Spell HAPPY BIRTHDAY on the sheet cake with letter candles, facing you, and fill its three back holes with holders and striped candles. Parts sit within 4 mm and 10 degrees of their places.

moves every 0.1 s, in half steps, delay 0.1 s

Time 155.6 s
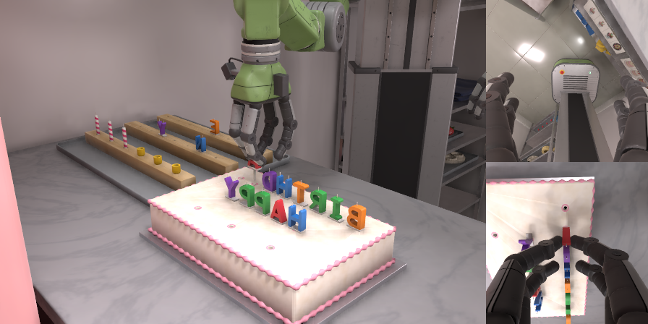C523 R505578444501600502575498566005t518489647i518510647m482519647r482481647e536536510 L624571476500600500400500505126t518574647i518426647m482426647r482574647e654529545

R503510503
R503510503
R501508502
R501510502
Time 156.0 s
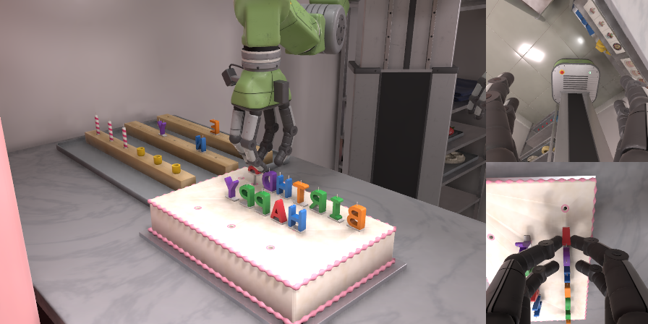C523 R505581444501600502575498566005t518489647i518510647m482519647r482481647e536537510 L624571476500600500400500505126t518574647i518426647m482426647r482574647e654529545

R501510502
R501510502
R503508503
R503508503
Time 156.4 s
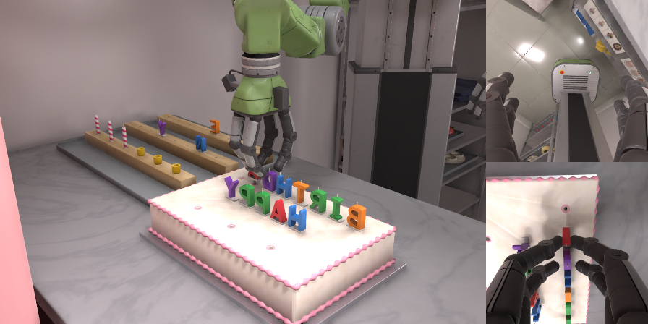C523 R505583444502600502575498566005t518489647i518510647m482519647r482481647e536538511 L624571476500600500400500505126t518574647i518426647m482426647r482574647e654529545

R501510502
R501506502
hold
hold
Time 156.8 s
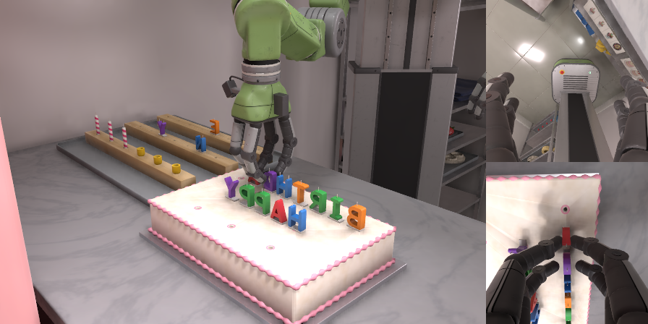C523 R505585444501600502575498566005t518489647i518510647m482519647r482481647e537538511 L624571476500600500400500505126t518574647i518426647m482426647r482574647e654529545

hold
hold
R501498504
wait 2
Rt500495500i500505500
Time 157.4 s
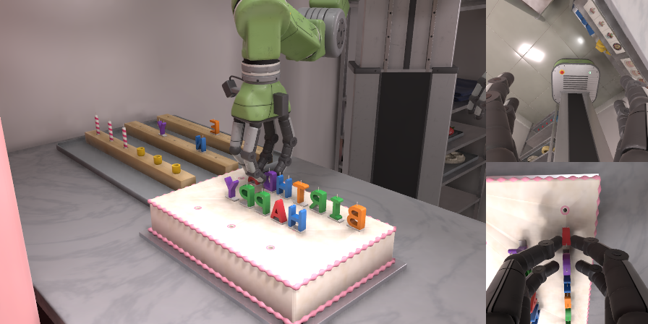C523 R505585444501600502575498566005t518489647i518510647m482519647r482481647e537538511 L624571476500600500400500505126t518574647i518426647m482426647r482574647e654529545

Rt500488499i500507499
Rt500491497
Rt500490499i500508500
Rt500498500i500505500
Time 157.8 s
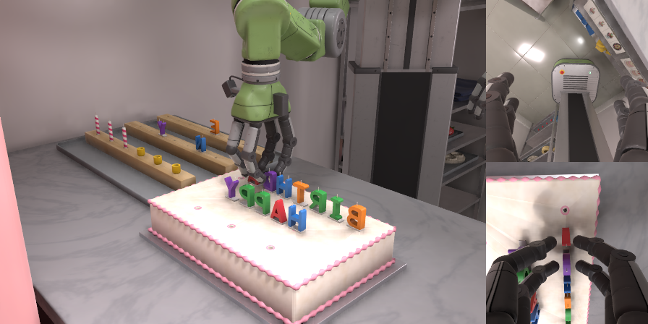C523 R505585444501600502575498566023t518478645i518517646m482519647r482481647e537538511 L624571476500600500400500505126t518574647i518426647m482426647r482574647e654529545

Rt500501501i500502500
Rt500503501
Rt500503501
hold
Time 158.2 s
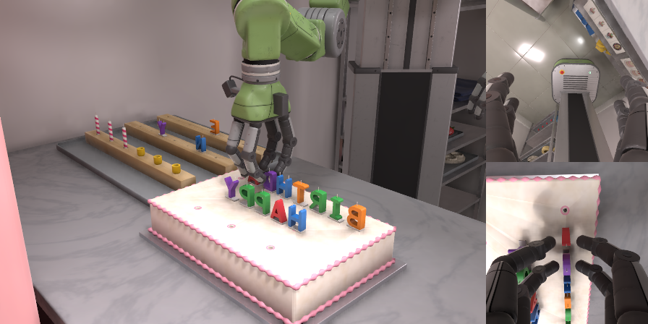C523 R505585444501600502575498566024t518480647i518520647m482519647r482481647e537538511 L624571476500600500400500505126t518574647i518426647m482426647r482574647e654529545

Rt500501500
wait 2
R499472508
R491450520
R474456550499500498500
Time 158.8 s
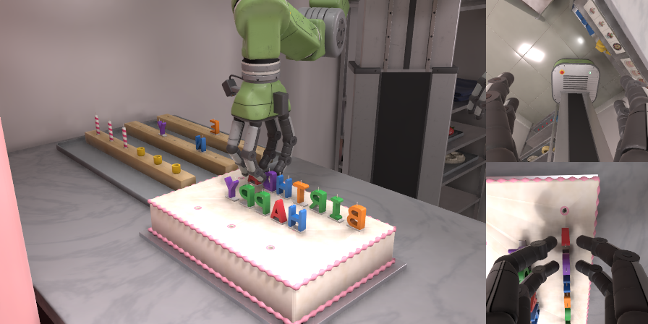C523 R505581445501600502575498566023t518481647i518520647m482519647r482481647e536537512 L624571476500600500400500505126t518574647i518426647m482426647r482574647e654529545

R460478580497500497500
R451492597497500497500
R448496600497500497500
R449498599497500497500
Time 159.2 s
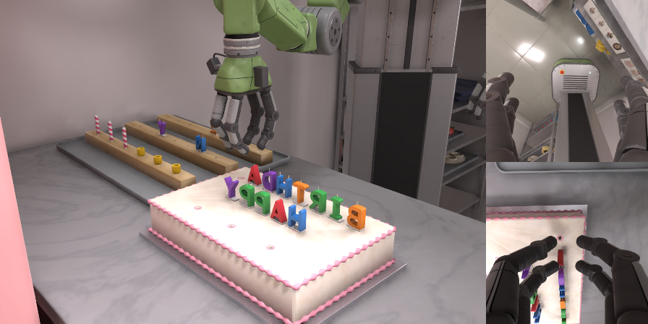C523 R496577461503600499575498566023t518481647i518520647m482519647r482481647e535539524 L624571476500600500400500505126t518574647i518426647m482426647r482574647e654529545

R448498597497500497500
R448500597496500498500
R449500599496500498500
R451500597497500497500
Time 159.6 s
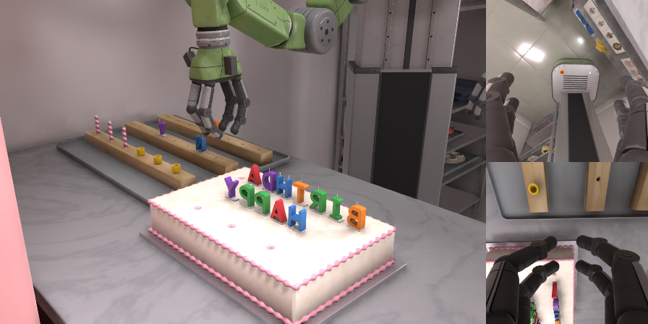C523 R484577481505600495575499566023t518481647i518520647m482519647r482481647e534540535 L624571476500600500400500505126t518574647i518426647m482426647r482574647e654529544

R449500599497500497500
R449504599497502497500
R451506597
R449506596499500498500
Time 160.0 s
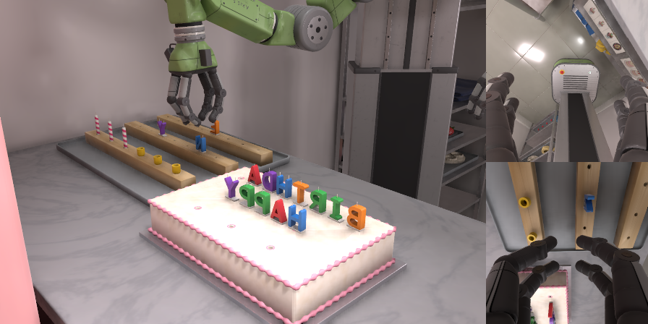C523 R473578502508599492576499565023t518481647i518520647m482519647r482481647e532539542 L624571476500600500400500505126t518574647i518426647m482426647r482574647e654529544

R449506596496500498500
R449508596496500498500
R452508596497500500500
R452510596497500500500
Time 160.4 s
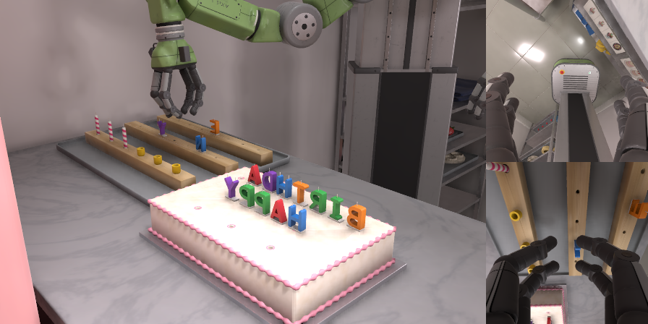C523 R461580522510599489576499565023t518481647i518520647m482519647r482481647e526537548 L624571476500600500400500505126t518574647i518426647m482426647r482574647e654529544

R454514592496500498500
R465524568
R480534542500500500500
R494524518
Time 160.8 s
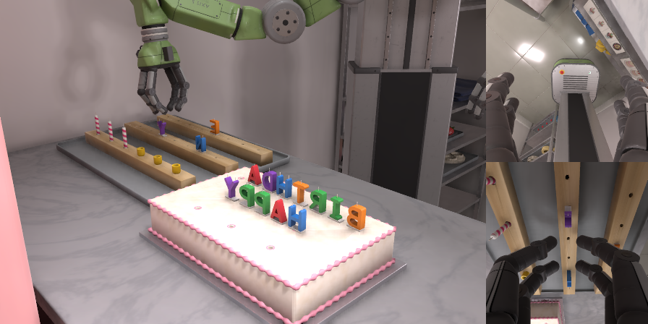C523 R452584538512598487576500565023t518481647i518520647m482519647r482481647e520537552 L624571476500600500400500505126t518574647i518426647m482426647r482574647e654529544

R501506504
hold
R503498500
R501502502
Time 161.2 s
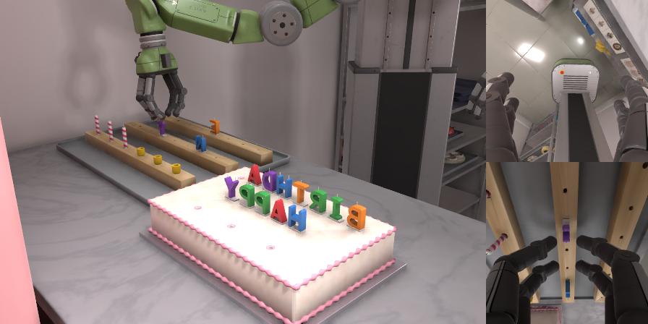C523 R452586539511599487576500565023t518481647i518520647m482519647r482481647e520538552 L624571476500600500400500505126t518574647i518426647m482426647r482574647e654529544

R501516502
R503530500
R503536500
R503532500
